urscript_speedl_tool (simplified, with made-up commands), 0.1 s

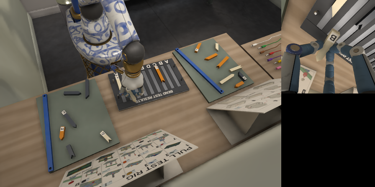R -20 671 389, -3 100 -3, 87 4 50, 9, tips 0 -18 145, 6 8 142, -5 8 142. Base. Camera 751, 2 87 50, 100 -3 0

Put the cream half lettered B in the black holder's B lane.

speedl(in_tool([0.085, 0.277, -0.010, 0.00, 0.01, 0.21]), a=5)
rq_move(255)
set_thumb([0.000, 0.000, 0.000])
set_index([0.000, 0.000, 0.000])
set_middle([0.000, 0.000, 0.000])
set_base([0.000, 0.000, 0.00])
